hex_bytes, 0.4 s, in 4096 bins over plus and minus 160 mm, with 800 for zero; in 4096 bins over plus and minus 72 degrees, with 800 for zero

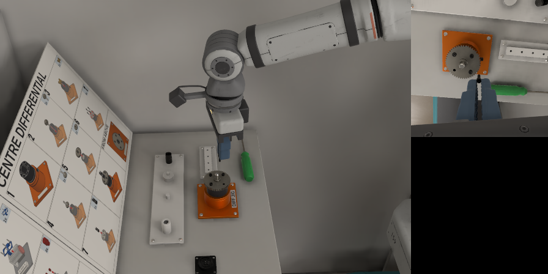R 24 675 737, 0 100 1, -21 -1 98, 5. Base. Camera 794, -1 65 76, 100 2 0

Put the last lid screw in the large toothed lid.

8116678BD7F48047C3FFF800800800
